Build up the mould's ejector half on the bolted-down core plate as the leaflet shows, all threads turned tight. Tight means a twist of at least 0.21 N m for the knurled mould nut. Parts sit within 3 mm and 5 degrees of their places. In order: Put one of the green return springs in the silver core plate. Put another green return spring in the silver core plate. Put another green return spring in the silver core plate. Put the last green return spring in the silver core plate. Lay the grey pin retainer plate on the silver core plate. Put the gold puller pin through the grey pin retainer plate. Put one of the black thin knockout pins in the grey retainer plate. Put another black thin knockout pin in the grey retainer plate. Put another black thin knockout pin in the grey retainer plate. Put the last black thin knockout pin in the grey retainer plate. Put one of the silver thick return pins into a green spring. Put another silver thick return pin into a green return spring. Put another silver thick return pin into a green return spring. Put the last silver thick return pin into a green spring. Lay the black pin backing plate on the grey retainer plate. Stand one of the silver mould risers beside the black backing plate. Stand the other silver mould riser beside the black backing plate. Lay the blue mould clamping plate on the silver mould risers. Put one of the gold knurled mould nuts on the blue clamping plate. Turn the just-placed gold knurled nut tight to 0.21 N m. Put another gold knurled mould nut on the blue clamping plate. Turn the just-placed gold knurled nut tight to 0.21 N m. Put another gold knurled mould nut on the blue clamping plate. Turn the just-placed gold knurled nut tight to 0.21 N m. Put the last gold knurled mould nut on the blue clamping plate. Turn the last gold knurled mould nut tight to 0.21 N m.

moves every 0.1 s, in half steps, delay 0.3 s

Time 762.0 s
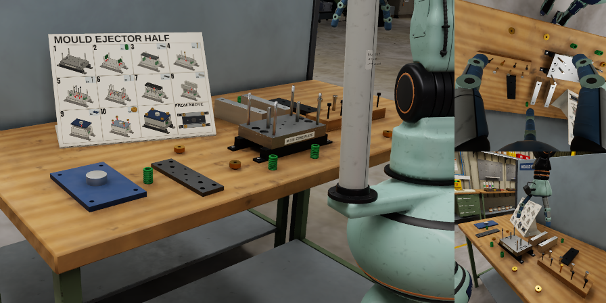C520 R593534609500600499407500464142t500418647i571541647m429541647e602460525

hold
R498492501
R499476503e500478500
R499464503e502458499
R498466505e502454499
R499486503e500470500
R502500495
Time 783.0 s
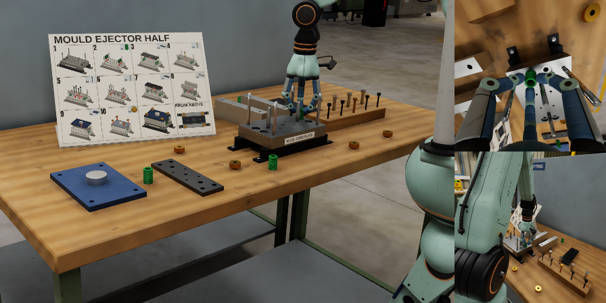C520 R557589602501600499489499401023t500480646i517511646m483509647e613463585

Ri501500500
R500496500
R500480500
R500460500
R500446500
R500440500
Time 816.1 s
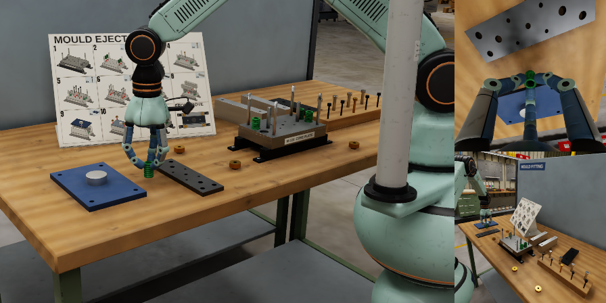C520 R465598517501600499483499402017t500484647i514508646m486508647e535487516

R547470538500514500500
R550472540499514498500
R559470547499518498500
R574466557501520497500
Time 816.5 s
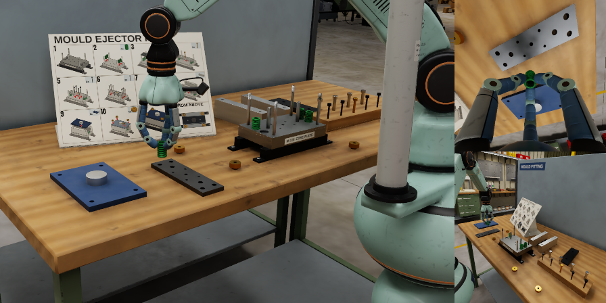C520 R472588523501600499473500404017t500484647i514508646m486508647e543479518

R582462564502522499500
R584458567502524499500t500509496i488494494m511492494
R583460566501524497500t500510495i487494493m512491493
R582460564501522497500t500511495i486493493m513491493
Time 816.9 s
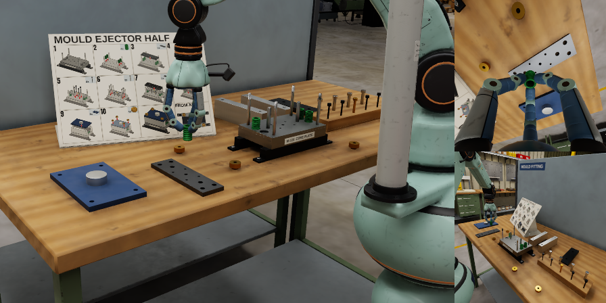C520 R487581535501600499460500408017t500484647i514508646m486508647e554470522

R583460566502522499500
R584460567502524499500m513491492
R576464561501522497500i487493493
R564470551501518497500
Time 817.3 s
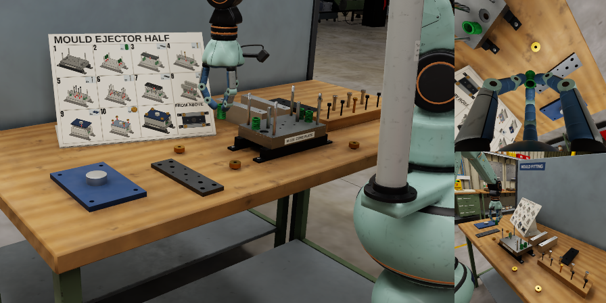C520 R505572549501600499444500417016t500484646i514508646m486508647e570462525

R551478542501514497500
R547482538501512497500
R542494534500512500500
R537510529500512500500
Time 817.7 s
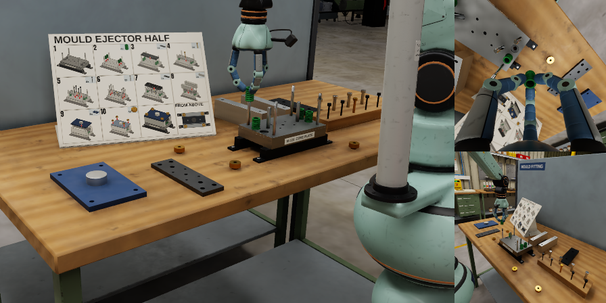C520 R520565561501600499432500426016t500484646i514508646m486508646e582457525

R526528522502510499500
R510544510
R501540502
R500520500
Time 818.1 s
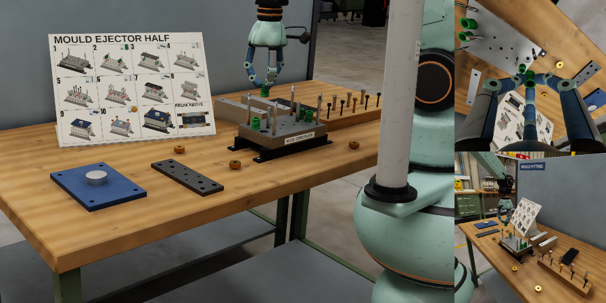C520 R529566568501600499426500433016t500484646i514508646m486508646e587456526

hold
hold
hold
hold
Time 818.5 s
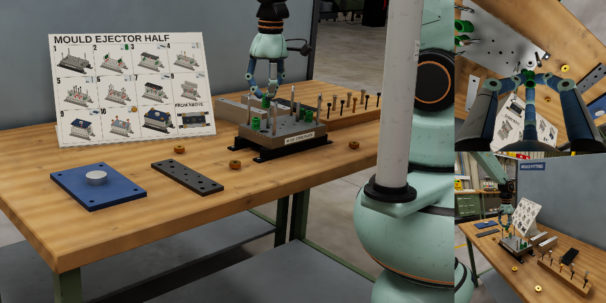C520 R530572569501600499425500434016t500484646i514508646m486508646e584457528

R499514498
R499530498
R500540500
R498544501
R500548500
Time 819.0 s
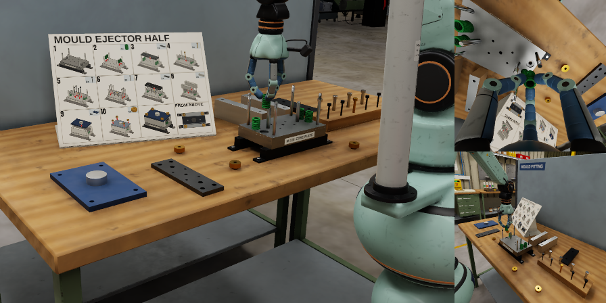C520 R530573569501600499425500434016t500484646i514508646m486508646e584457529

R500546500
R500526500500500500500
hold
R500500500
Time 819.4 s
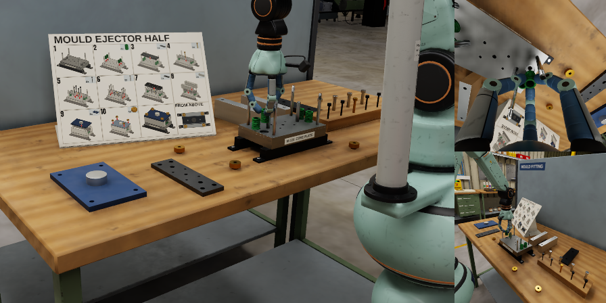C520 R530583569501600499425500434016t500484646i514508646m486508646e579460533

hold
hold
hold
R502502499
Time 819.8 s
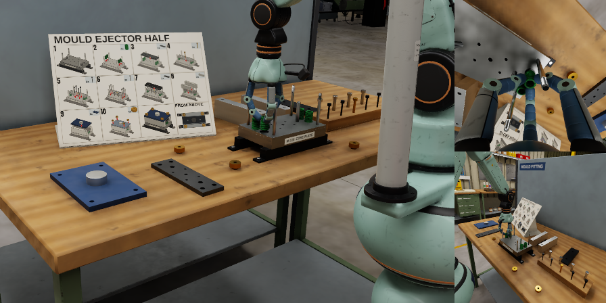C520 R530587569501600499425500434016t500484646i514508646m486508646e577461534

R502506499
R498508501
R496508500
R498504497
R500502496
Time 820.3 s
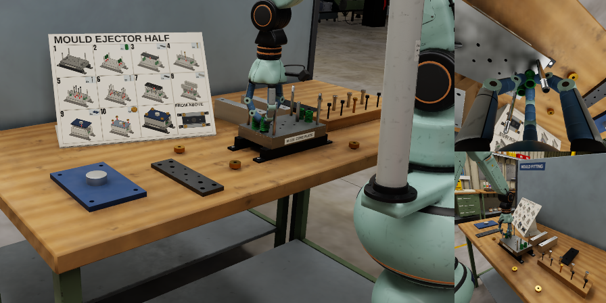C520 R530588569501600499425500434016t500484646i514508646m486508646e576461534

R503500498
R505500502
R503500505
R499500507
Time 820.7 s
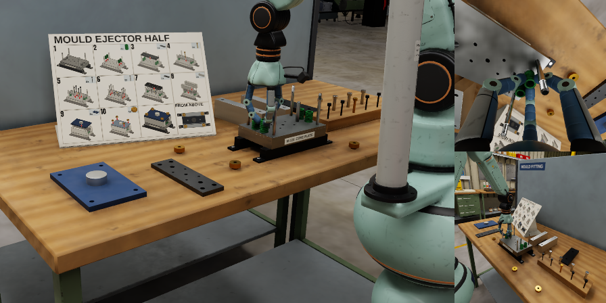C520 R530588569501600499425501434016t500484646i514508646m486508646e576461535

R495500503
R493500499
R496500498t500508496i491496495m508493495
R501500497
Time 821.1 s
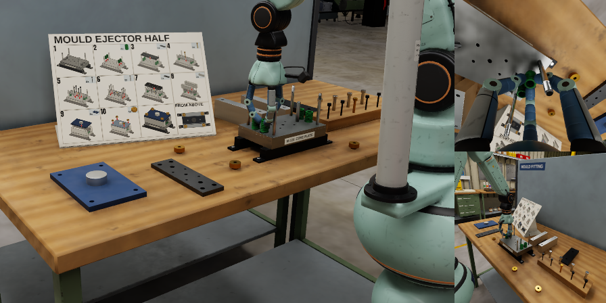C520 R530588570501600499425500434016t500484647i514508646m486508646e576462535

R503504498
R502506499i491495496
hold
hold
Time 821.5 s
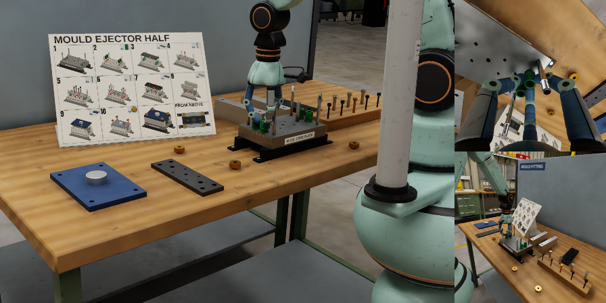C520 R530588569501600499425500434017t500484646i514508646m485508646e575462535

hold
Rt500504498i496497498m505497498
Rt500501500i500500499m501500500
Rt500498500i502501500m498501500
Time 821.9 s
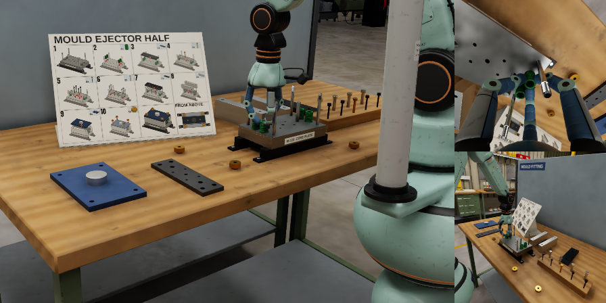C520 R530589569501600499425500434017t500484646i514508646m485508646e575462535

Rt500496500i503502500m496502500
hold
hold
Ri501501500
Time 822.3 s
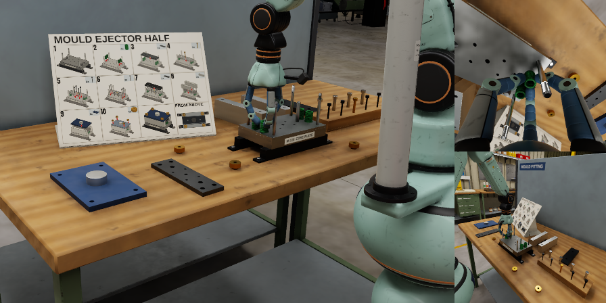C520 R530589569501600499425500434020t500482647i516509646m484509647e575462535

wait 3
R500488500
R500470500
R500452500
R500442500t500499500i501500500
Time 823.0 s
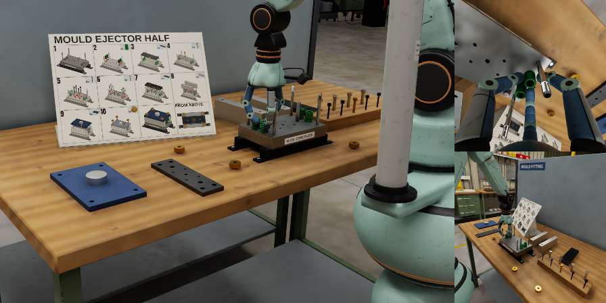C520 R530589569501600499425500434026t500479647i518511646m482510647e575462535

R500442500
R500450500
R500462500
Rm500501500
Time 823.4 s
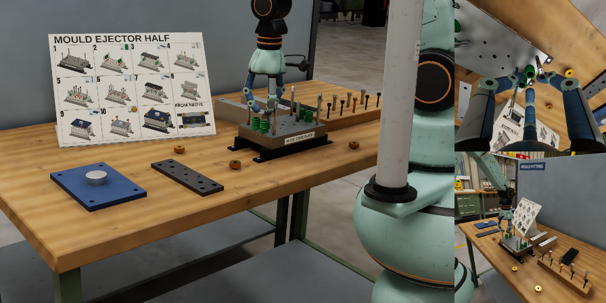C520 R530580569501600499425500434026t500479647i518511646m481510647e580459531

hold
hold
hold
R487488489t500488500i510506500m490506500
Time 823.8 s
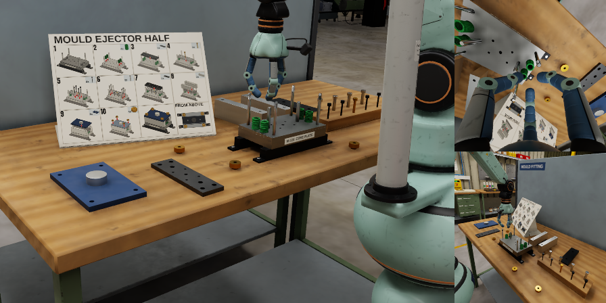C520 R530572569501600499425500434027t500478647i519511647m481510647e584457528

R473478476t500476500i521512500m479512500
R461492464t500467500i529517500m470517500
R455510457t500467500i531518500m469517500
R447524452498500501500
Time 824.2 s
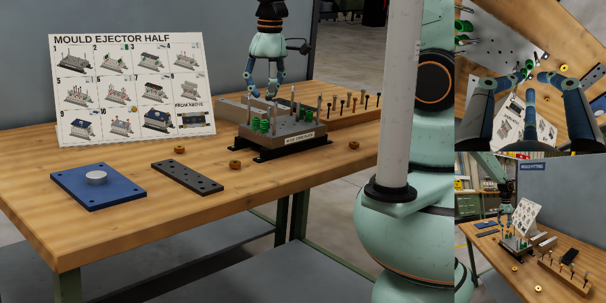C520 R529571568501600499425500434031t500476647i520512647m480512647e584457528

R446530450
R436538440
R426542430m499501499
R420548424498502501500
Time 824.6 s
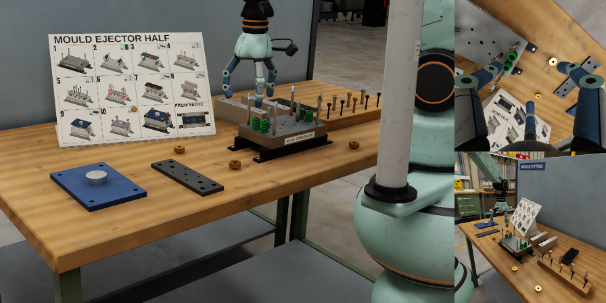C520 R519572559502600499425501434107t500438647i553531647m447531648e580458527

R422546427
R428542433
R437538441
R447534452
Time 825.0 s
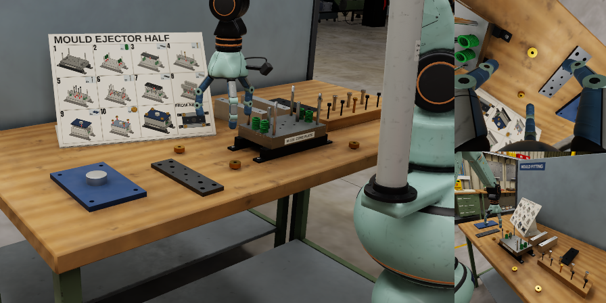C520 R504581544502600499425501434115t500435647i557533647m443533647e566463526

R456530458
R461532464
R467534470499502503500
R476542477
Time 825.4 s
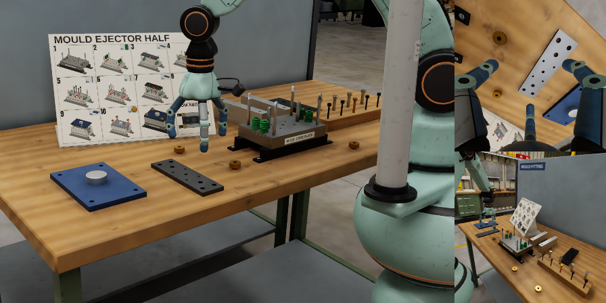C520 R490589531502600499425501434115t500434647i557533647m443533646e553470522

R488544486
R494526494
R499508498
hold
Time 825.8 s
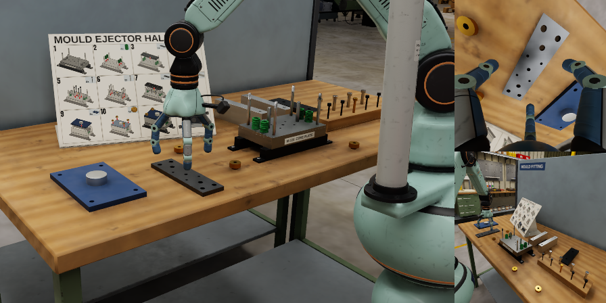C520 R483597524501600499424500435115t500434647i557533647m443533646e546476520

hold
hold
R503516501
R505532502
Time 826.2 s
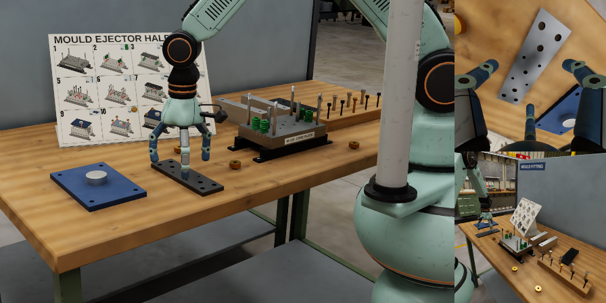C520 R482601524501600499424500435115t500434647i557533647m443533646e544478520

R504538502
R500532500
R500520500
R500506500
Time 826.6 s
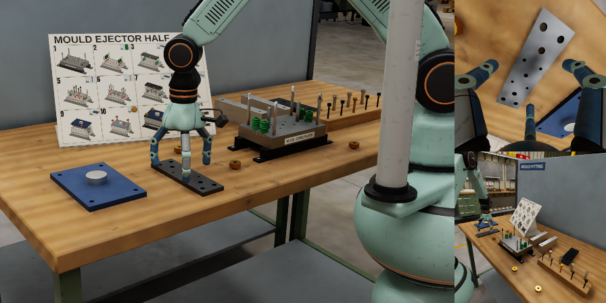C520 R483604524501600499424500435115t500434647i557533647m443533646e542480520

hold
hold
Rt500512500i490494500m511493501
hold
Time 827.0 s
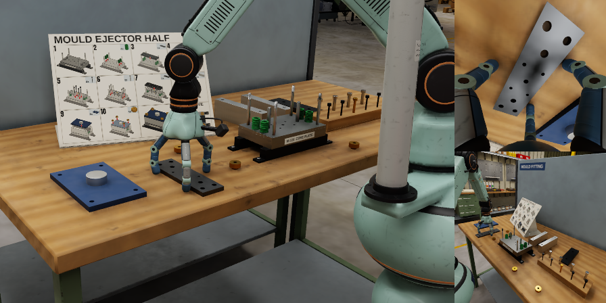C520 R483608524501600499424500435115t500435647i557533647m443533646e540482520

Rt500512500i490494500m511493500
Rt500507500i490494500m510494500
Ri501500500m511494500
Rt500505500i501501500m511494500
